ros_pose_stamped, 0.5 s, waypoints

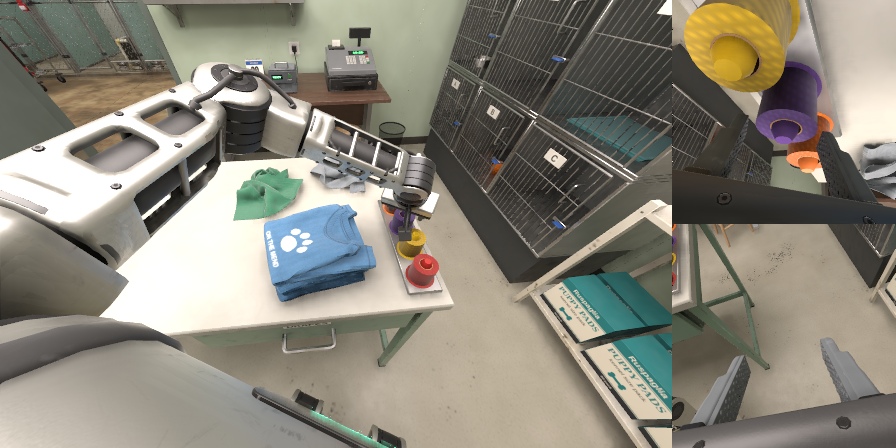R 232 -430 985, 68 24 -69, 33 -94 0, 67. L 558 -4 912, 52 -6 -85, 13 99 1, 66. Base. Head 20 49. Camera 113 27 1325, 62 23 -75, 34 -94 0
right_pose: {position: {x: 0.2320, y: -0.4304, z: 0.9851}, orientation: {x: -0.908, y: -0.154, z: -0.386, w: 0.064}}
right_gripper: {position: 0.0675}
left_pose: {position: {x: 0.5578, y: -0.0044, z: 0.9116}, orientation: {x: 0.063, y: 0.961, z: -0.014, w: 0.271}}
left_gripper: {position: 0.0659}
base: {forward: 0.0000, left: 0.0000, turn_left: 0.000}
head: {pan: 0.350, tilt: 0.851}

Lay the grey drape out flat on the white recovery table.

right_pose: {position: {x: 0.2320, y: -0.4304, z: 0.9851}, orientation: {x: -0.907, y: -0.153, z: -0.386, w: 0.065}}
left_pose: {position: {x: 0.5570, y: -0.0048, z: 0.9545}, orientation: {x: 0.062, y: 0.960, z: -0.017, w: 0.272}}
head: {pan: 0.346, tilt: 0.851}
